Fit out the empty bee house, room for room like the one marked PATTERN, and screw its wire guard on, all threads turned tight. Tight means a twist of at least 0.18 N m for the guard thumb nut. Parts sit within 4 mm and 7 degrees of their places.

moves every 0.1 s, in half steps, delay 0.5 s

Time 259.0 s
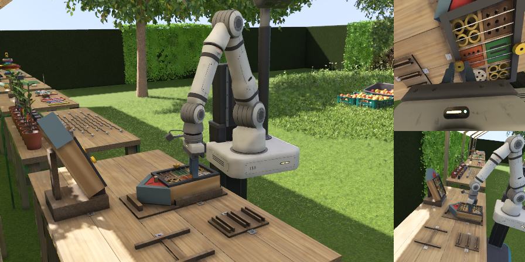C514 R495622562499600499489500599023e530488604

R502500500498612502500
R502500500498612502500
R502500500498612502500
R502500500498612502500
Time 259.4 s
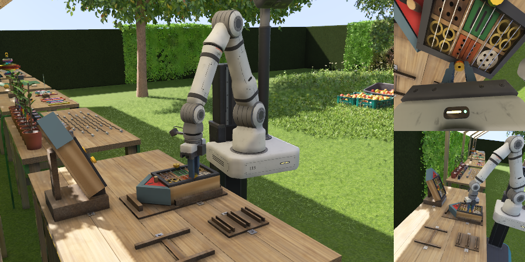C514 R495622562499600500573501569023e530488603

R502500500498606502500
R500500500498568502500
hold
R500500500500504500500
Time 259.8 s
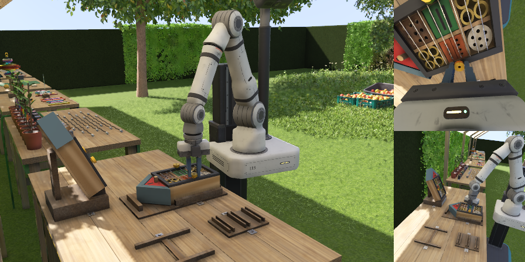C514 R495622562499600500600501503023e530488603

hold
hold
R500500500500500500510
hold
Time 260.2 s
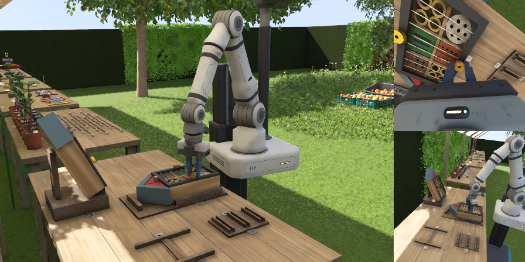C514 R495622562499600499589501454023e530488604

hold
hold
R500500500500492500500
R500500500500452500500
R500500500500410500500
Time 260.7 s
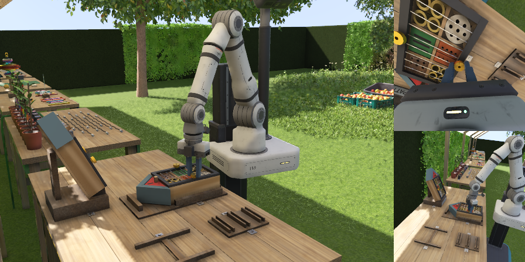C514 R495622562499600499589501454033e530488604

R500500500502390500500
R500500500502386500500
R500500500500386500500
R500500500500386500500
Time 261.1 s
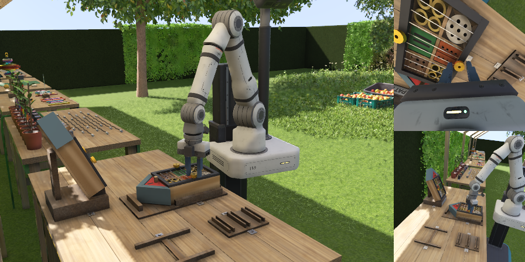C514 R495622562499600499594501467033e530488603

R500500500502386500500
R500500500502384500500
R500500500502384498500
R500498500502386498500
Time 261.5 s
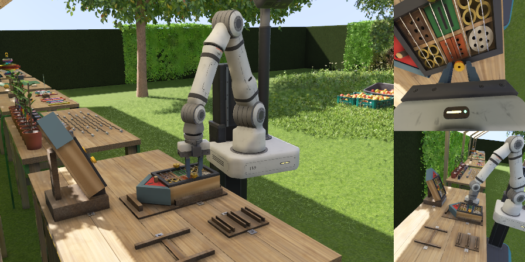C514 R495622562498600499588502547033e530488603

R500500500500386500500
R500500500500386500500
R500500500502386500500
R500500500502386500500
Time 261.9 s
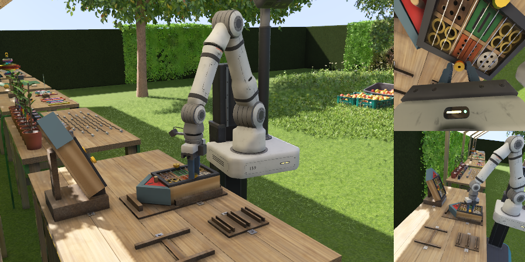C514 R495622562499600500512501599033e530488603

R502500500502384500500
R500498500500386500500
R500500500500386500500
R500500500502386500500
